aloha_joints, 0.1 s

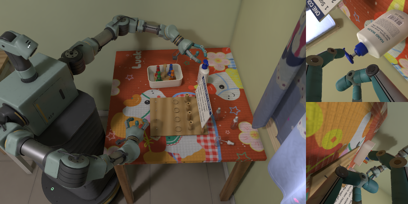R joints 94 3 -129 87 -145 -36 -116, 391 201 66, -35 84 -40, -14 38 91, 48, tips 0 29 103, 30 17 147, -30 17 147. L joints 84 90 -97 68 -29 38 94, 526 682 169, 91 -15 -40, -39 7 -92, 50, tips 0 -28 103, 31 -18 147, -31 -18 147. Torso joints 253. Base. Camera 828 -375 1102, -32 55 -77, 88 48 -3
[1.463, 1.572, -1.690, 1.183, -0.506, 0.661, 1.645, 0.35, 0.000, -0.028, 0.103, 0.031, -0.018, 0.147, -0.031, -0.018, 0.147, 1.637, 0.053, -2.252, 1.527, -2.528, -0.625, -2.024, 0.34, 0.000, 0.029, 0.103, 0.030, 0.017, 0.147, -0.030, 0.017, 0.147, 0.253, 0.000, 0.000, 0.000]

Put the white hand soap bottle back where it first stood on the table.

[1.500, 1.682, -1.579, 1.270, -0.754, 0.758, 1.817, 0.36, 0.000, -0.028, 0.102, 0.031, -0.018, 0.147, -0.031, -0.018, 0.147, 1.744, 0.095, -2.244, 1.594, -2.511, -0.653, -1.961, 0.34, 0.000, 0.028, 0.102, 0.030, 0.017, 0.148, -0.030, 0.017, 0.147, 0.253, 0.000, 0.000, 0.000]
